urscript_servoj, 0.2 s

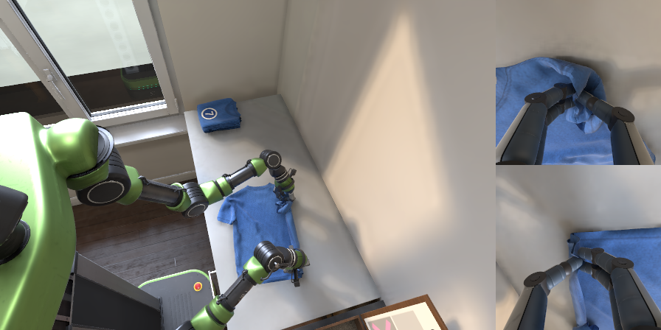R joints -30 11 96 -33 -64 -140, 590 -15 854, 23 -3 -97, -96 13 -23, 0, tips 0 -3 141, 12 8 144, -12 7 145. L joints 16 24 75 46 -82 108, 648 284 823, 8 -12 -99, 56 -82 14, 0, tips 0 5 142, 12 -6 144, -12 -7 144. Torso joints 609. Base. Camera 342 -212 1925, 15 54 -83, 97 -25 1
servoj([-0.5180, 0.1896, 1.6825, -0.5708, -1.1170, -2.4447]) # right
rq_move(255) # right
set_thumb([0.000, -0.003, 0.141]) # right
set_index([0.012, 0.008, 0.144]) # right
set_middle([-0.012, 0.007, 0.145]) # right
servoj([0.2795, 0.4107, 1.3086, 0.7947, -1.4373, 1.8917]) # left
rq_move(255) # left
set_thumb([0.000, 0.005, 0.142]) # left
set_index([0.012, -0.006, 0.144]) # left
set_middle([-0.012, -0.007, 0.144]) # left
set_torso([0.609])
set_base([0.000, 0.000, 0.0000])

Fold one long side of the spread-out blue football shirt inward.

set_thumb([0.000, 0.009, 0.135]) # right
set_index([0.012, -0.003, 0.139]) # right
set_middle([-0.012, -0.005, 0.139]) # right
set_thumb([0.000, -0.009, 0.135]) # left
set_index([0.012, 0.005, 0.139]) # left
set_middle([-0.012, 0.005, 0.139]) # left
